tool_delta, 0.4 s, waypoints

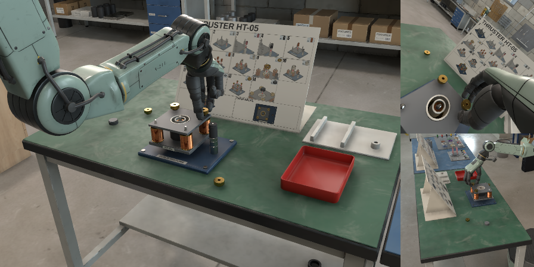R -17 454 983, 1 100 0, 28 0 96, 30, tips 20 32 149, 31 81 150, 8 81 150, -13 49 80. Base. Camera 565, -2 47 88, 100 5 0

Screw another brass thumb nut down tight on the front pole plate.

R498500500500501440501t500499500i500500499m500500500r500500499
